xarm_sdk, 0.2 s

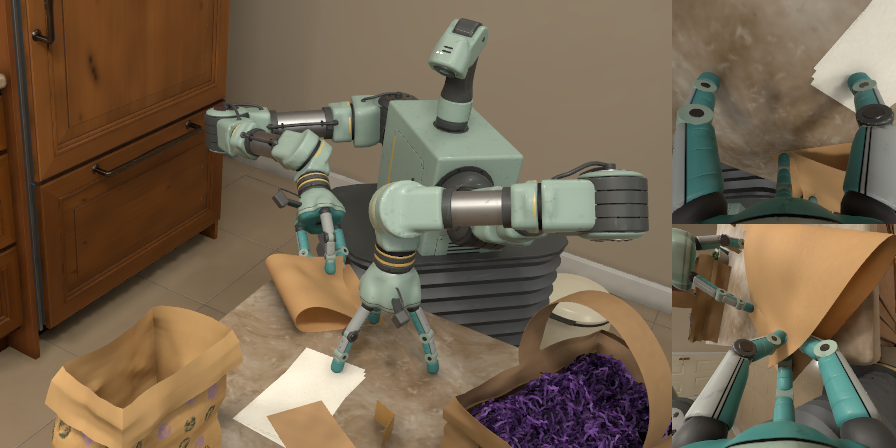R 303 201 927, 1 87 -50, -1 -50 -87, 0, tips 0 -5 148, 2 5 144, -7 6 147. L 281 422 924, -1 3 -100, 94 34 0, 142, tips 0 82 147, 72 -41 147, -71 -41 146. Camera 708 1365 1711, -29 -82 -49, -96 27 11
right.set_servo_cartesian([302.9, 200.7, 927.4, -119.8, 0.1, -0.7])
right.set_gripper_position(0)
right.move_thumb(0.0, -4.7, 147.5)
right.move_index(1.8, 5.3, 144.3)
right.move_middle(-7.2, 5.7, 146.8)
left.set_servo_cartesian([280.5, 421.7, 924.3, 179.8, -1.7, 109.7])
left.set_gripper_position(850)
left.move_thumb(0.0, 82.2, 146.7)
left.move_index(71.5, -41.3, 147.0)
left.move_middle(-71.1, -41.1, 146.3)

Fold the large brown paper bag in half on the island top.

right.set_servo_cartesian([304.2, 199.5, 921.2, -119.9, 0.0, 2.9])
right.set_gripper_position(281)
right.move_thumb(0.0, 28.3, 122.0)
right.move_index(-28.3, -16.3, 112.7)
right.move_middle(29.1, -16.5, 110.6)
left.set_servo_cartesian([280.5, 423.8, 920.9, 179.2, -3.1, 109.7])
left.set_gripper_position(800)
left.move_thumb(0.0, 82.0, 146.8)
left.move_index(71.5, -41.2, 147.1)
left.move_middle(-61.0, -35.1, 150.1)
